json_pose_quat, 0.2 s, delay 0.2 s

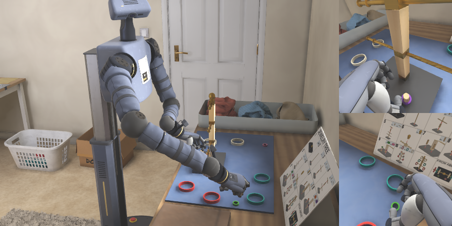R 564 -314 71, -11 45 -89, 97 23 0, 23, tips 16 21 107, 17 73 108, 6 44 75, -10 41 66, -22 39 59. L 378 -22 73, 40 -24 -88, -55 -84 -2, 24, tips 16 -20 106, 16 -74 107, 6 -44 73, -10 -41 63, -22 -40 57. Base. Camera 654 -1616 892, -24 91 -35, 97 24 -4
{"right": {"position": [0.564, -0.314, 0.071], "rotation": [0.187, -0.603, -0.761, -0.146], "gripper": 0.023, "thumb": [0.016, 0.021, 0.107], "index": [0.017, 0.073, 0.108], "middle": [0.006, 0.044, 0.075], "ring": [-0.010, 0.041, 0.066], "little": [-0.022, 0.039, 0.059]}, "left": {"position": [0.378, -0.022, 0.073], "rotation": [0.058, 0.930, -0.279, 0.233], "gripper": 0.024, "thumb": [0.016, -0.020, 0.106], "index": [0.016, -0.074, 0.107], "middle": [0.006, -0.044, 0.073], "ring": [-0.010, -0.041, 0.063], "little": [-0.022, -0.040, 0.057]}, "base": [0.000, 0.000, 0.000]}

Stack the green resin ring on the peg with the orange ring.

{"right": {"position": [0.574, -0.315, 0.049], "rotation": [0.191, -0.599, -0.764, -0.148], "gripper": 0.020, "thumb": [0.016, 0.021, 0.106], "index": [0.017, 0.071, 0.107], "middle": [0.006, 0.044, 0.074], "ring": [-0.010, 0.041, 0.065], "little": [-0.021, 0.039, 0.059]}, "left": {"position": [0.369, 0.067, 0.109], "rotation": [0.073, 0.893, -0.392, 0.209], "gripper": 0.022, "thumb": [0.016, -0.021, 0.106], "index": [0.016, -0.073, 0.107], "middle": [0.006, -0.044, 0.074], "ring": [-0.010, -0.040, 0.065], "little": [-0.021, -0.040, 0.059]}}
